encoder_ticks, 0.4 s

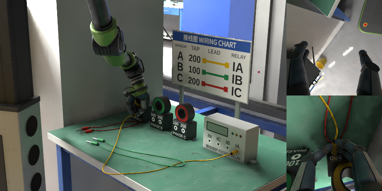R joints -5 29 44 -25 -87 -55, 603 -200 49, 11 17 -98, 41 89 20, 5, tips 0 -11 144, 12 10 146, -12 11 147. L joints 0 -31 124 0 -109 0, 287 220 137, 40 0 -92, -92 0 -40, 126, tips 0 75 145, 12 -74 147, -12 -74 147. Torso joints 842. Base. Camera -1151 -805 681, 91 30 -28, 31 -95 0
1990,2374,2544,1759,1064,1426,5,0,-11,144,12,10,146,-12,11,147,2043,1691,3455,2047,809,2052,126,0,75,145,12,-74,147,-12,-74,147,842,0,0,2048

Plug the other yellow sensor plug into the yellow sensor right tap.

1989,2372,2546,1760,1063,1426,20,0,-20,145,12,18,146,-12,17,147,2042,1692,3455,2047,809,2052,126,0,75,145,12,-74,147,-12,-74,147,842,0,0,2048
